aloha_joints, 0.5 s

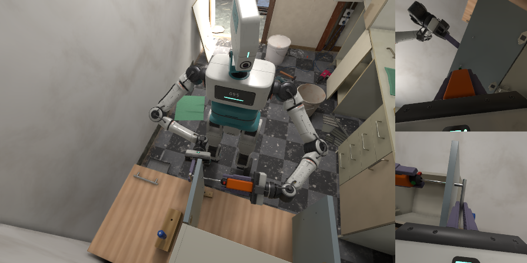R joints 55 36 -96 112 -56 -77 -73, 567 -86 259, 95 15 27, 15 -99 0, 11. L joints 54 42 -49 80 -34 57 132, 560 66 325, 13 -99 1, 85 10 -52, 42. Torso joints 396. Base. Camera 877 104 1187, -51 -23 -83, -32 94 -6
[0.934, 0.734, -0.852, 1.399, -0.589, 0.992, 2.296, 0.33, 0.957, 0.634, -1.671, 1.959, -0.982, -1.348, -1.276, 0.09, 0.396, 0.000, 0.000, 0.000]

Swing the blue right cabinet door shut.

[0.937, 0.775, -0.839, 1.382, -0.577, 1.049, 2.269, 0.25, 0.953, 0.640, -1.666, 1.955, -0.987, -1.335, -1.272, 0.08, 0.396, 0.000, 0.000, 0.000]
